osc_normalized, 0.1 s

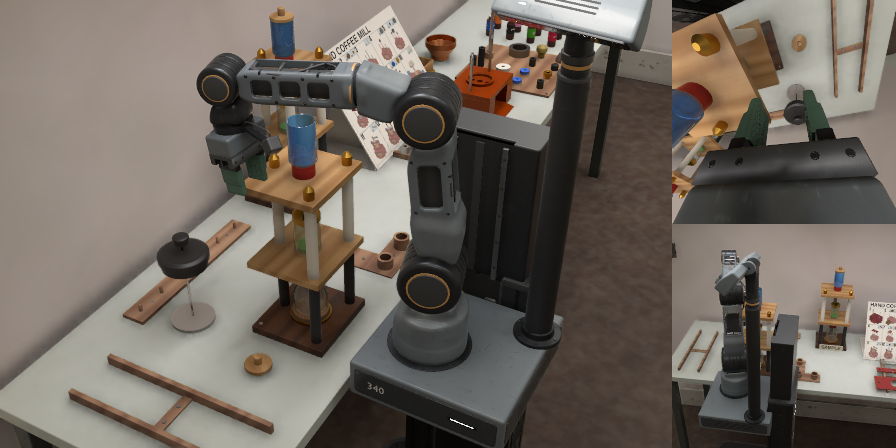R 157 -318 1238, -2 13 -99, 100 -8 -3, 45. Base. Camera 1143 478 2006, -70 -44 -57, -51 86 -3

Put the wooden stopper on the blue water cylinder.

[0.043, -0.001, -0.138, 0.032, -0.003, 0.050, 0.33, 0.000, 0.000, 0.000]
